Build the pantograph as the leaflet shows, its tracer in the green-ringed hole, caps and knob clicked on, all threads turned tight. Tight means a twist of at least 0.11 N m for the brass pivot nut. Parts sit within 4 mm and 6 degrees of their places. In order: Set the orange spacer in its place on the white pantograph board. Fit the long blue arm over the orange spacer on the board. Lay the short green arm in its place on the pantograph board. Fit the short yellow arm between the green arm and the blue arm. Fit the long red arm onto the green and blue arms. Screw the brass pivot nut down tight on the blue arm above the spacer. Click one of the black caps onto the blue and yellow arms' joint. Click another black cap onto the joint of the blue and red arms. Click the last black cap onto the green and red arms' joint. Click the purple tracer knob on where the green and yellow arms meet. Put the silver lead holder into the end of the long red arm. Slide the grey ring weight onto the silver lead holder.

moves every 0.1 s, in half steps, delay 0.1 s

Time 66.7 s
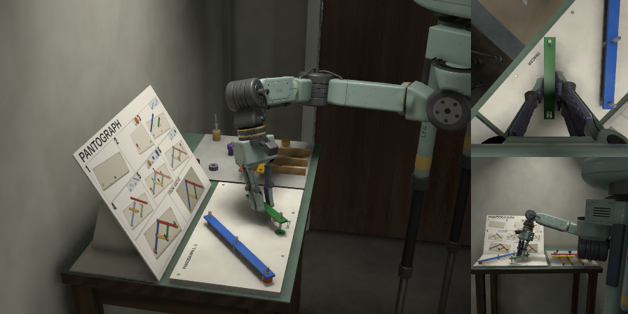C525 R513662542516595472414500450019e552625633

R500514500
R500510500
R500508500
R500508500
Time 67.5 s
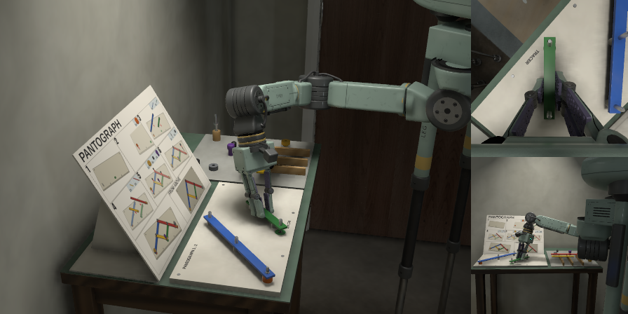C525 R513665542516595472414500450019e552627633

R500500500500500500511
hold
hold
hold
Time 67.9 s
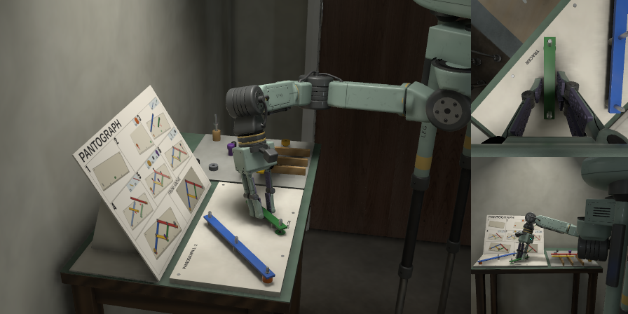C525 R513665542516595472414500450030e552627633

hold
hold
R500478500500500500504
R500454504
R501434525500506500500
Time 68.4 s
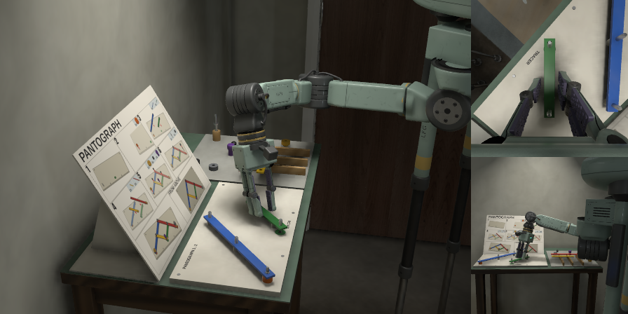C525 R513661543516595472413500450034e552624633

R504434550499514498500
R505454575499524498500
R505480594499528498500
R506496602500530500500
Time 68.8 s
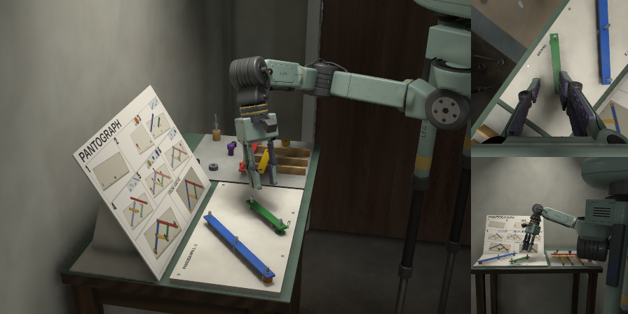C525 R514651557512595470407500463034e558621644

R506500607500532500500
R506502602499530498500
R507502604499532498500
R507502604500532500500
